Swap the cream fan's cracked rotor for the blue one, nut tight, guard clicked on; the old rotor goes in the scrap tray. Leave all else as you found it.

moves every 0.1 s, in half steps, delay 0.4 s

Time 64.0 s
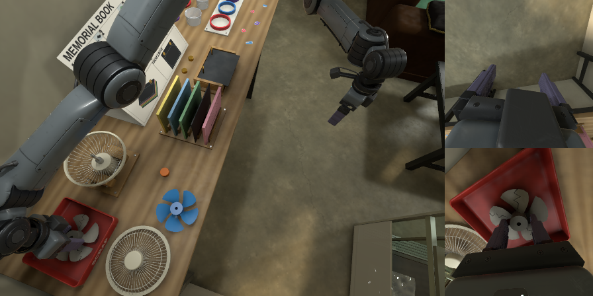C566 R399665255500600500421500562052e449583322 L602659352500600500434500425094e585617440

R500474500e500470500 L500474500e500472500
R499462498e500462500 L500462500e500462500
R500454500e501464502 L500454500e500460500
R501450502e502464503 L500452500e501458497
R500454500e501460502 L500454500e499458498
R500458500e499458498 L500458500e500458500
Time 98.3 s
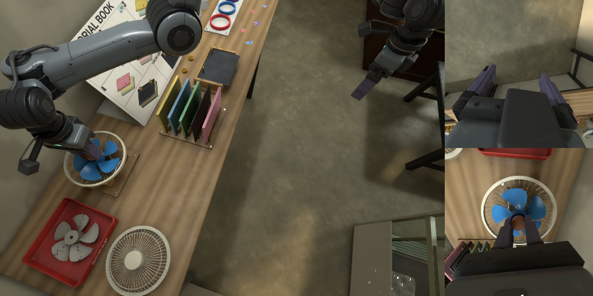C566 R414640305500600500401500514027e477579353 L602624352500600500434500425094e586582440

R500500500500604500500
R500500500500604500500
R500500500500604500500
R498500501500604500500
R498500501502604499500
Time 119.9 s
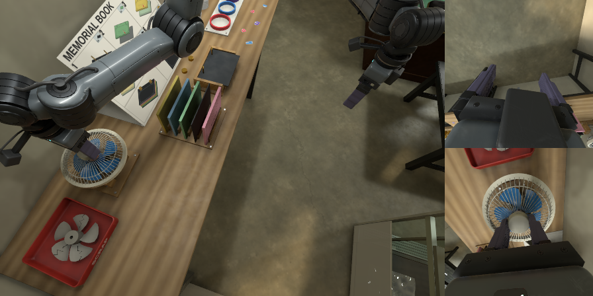C566 R414634305500600500407500538042e476591364 L602634351500600500434500425094e586592440

hold
R501514502
R501508502
R501502502
R501496502
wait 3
R500500500
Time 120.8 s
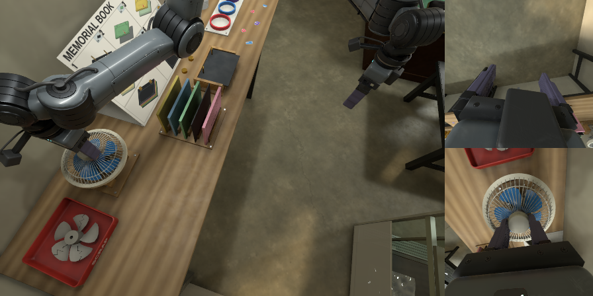C566 R414634306500600500407500538042e476591364 L602634351500600500434500425094e585592440

hold
hold
hold
R501500502500500500533
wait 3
R500500500
hold
R499494498
R500480500
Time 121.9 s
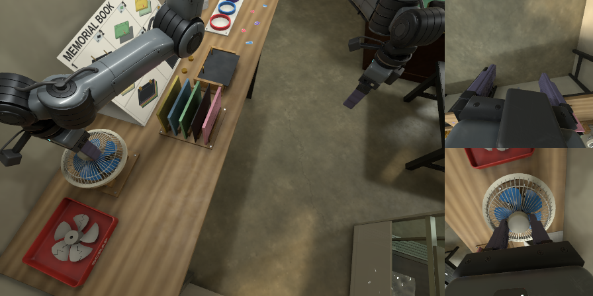C566 R414634306500600500407500538060e476591364 L602634352500600500434500425094e586592440

R501462497
R506446487
R516444465
R531466435
R541488416
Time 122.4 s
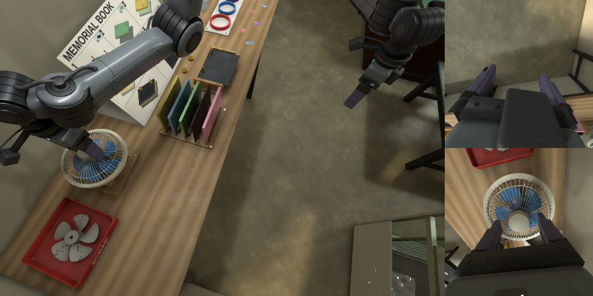C566 R414630305500600500407500538075e474590366 L602634352500600500434500425094e586592440

R542496417
R534498431
R521500453
R514500473
R506500490
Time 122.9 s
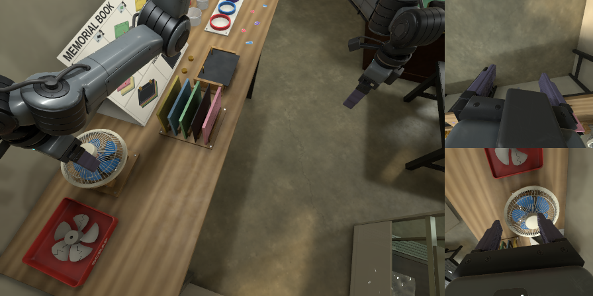C566 R421622290500600500407500538075e468587358 L602634352500600500434500425094e586592440

hold
hold
hold
hold
hold
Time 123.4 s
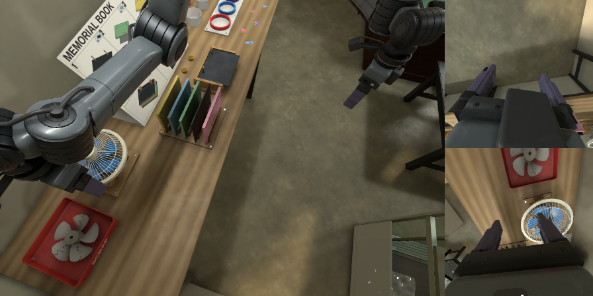C566 R426621281500600500407500538075e468587353 L602634352500600500434500425094e586592440

hold
hold
hold
hold
hold
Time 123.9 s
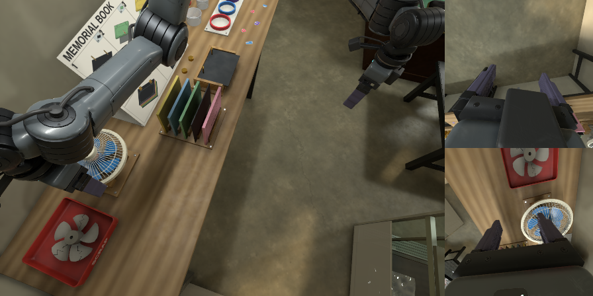C566 R426621281500600500407500538075e468587353 L602634352500600500434500425094e586592440

hold
hold
hold
hold
hold
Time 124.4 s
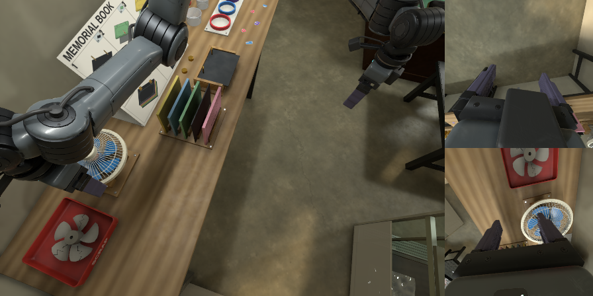C566 R426621281500600500407500538075e468587353 L602634352500600500434500425094e586592440

done
